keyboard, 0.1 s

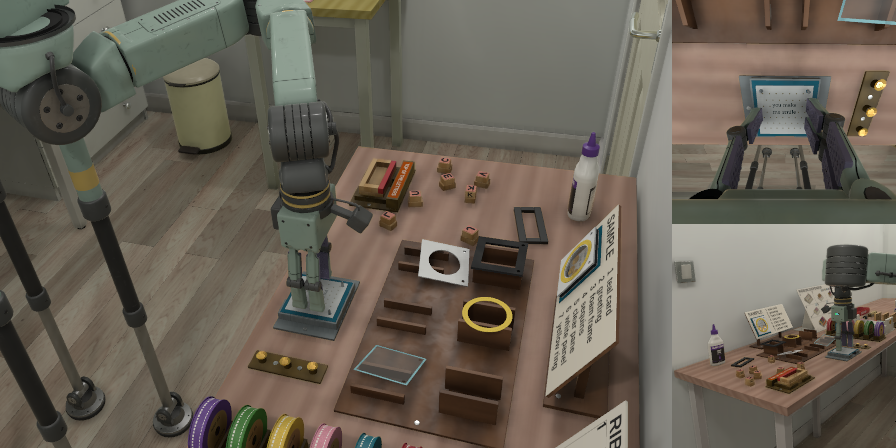R -74 658 725, 0 100 0, -31 0 -95, 55. Base. Camera 1391, -4 61 79, 100 7 0

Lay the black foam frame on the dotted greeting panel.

> d16 r8 w2 z25
